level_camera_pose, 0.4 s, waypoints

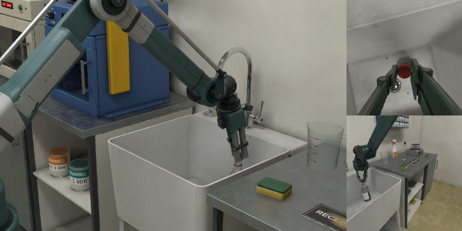R 254 854 1963, 21 96 18, 46 7 -89, 33. Camera 1128, 0 34 94, 100 0 0
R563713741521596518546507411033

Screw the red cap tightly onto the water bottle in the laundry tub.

R565714742508599507545502411023
